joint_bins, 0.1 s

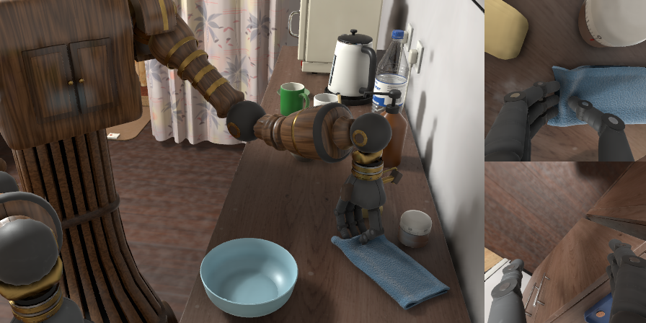R joints 52 0 60 0 -112 -90, 699 -237 853, 0 0 -100, 0 100 0, 126, tips 0 -75 145, 23 74 147, 0 74 147, -23 74 147. L joints 47 16 61 12 -106 162, 685 386 822, 5 -1 -100, 98 -17 5, 12, tips 0 13 141, 23 -17 145, 0 -17 145, -23 -17 145. Torso joints 671. Camera 1202 -276 1446, -72 50 -49, 57 82 0

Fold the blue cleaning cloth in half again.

128 128 128 128 128 128 255 128 128 128 128 128 128 128 128 128 128 128 128 129 128 126 128 129 128 12 128 127 128 128 129 128 128 129 128 128 129 128 128
